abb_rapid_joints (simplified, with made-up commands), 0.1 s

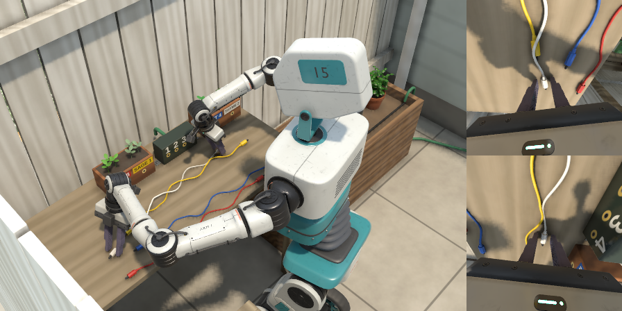R joints 94 12 -107 76 -88 93 -16, 495 -122 19, -6 -32 -95, 98 -20 0, 32. L joints 76 53 -79 80 -115 97 -59, 517 446 20, -2 32 -95, -100 -9 -1, 32. Torso joints 361. Base. Camera -405 1078 1511, 40 -57 -71, -83 -55 -2
T_ROB_R: MoveAbsJ [93.7,12.0,-107.4,75.7,-87.6,93.0,-15.9], v10, fine, tool0;
T_ROB_R: g_MoveTo 32.4;
T_ROB_L: MoveAbsJ [75.5,53.4,-79.1,80.4,-114.6,97.2,-59.0], v10, fine, tool0;
T_ROB_L: g_MoveTo 32.1;
Set_torso [361.2];
Set_base [0.0,0.0,0.0];

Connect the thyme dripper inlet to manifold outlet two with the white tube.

T_ROB_R: MoveAbsJ [93.2,12.1,-107.6,75.5,-88.0,92.6,-15.9], v60, fine, tool0;
T_ROB_L: MoveAbsJ [75.0,53.3,-79.2,80.1,-114.9,96.5,-59.0], v60, fine, tool0;
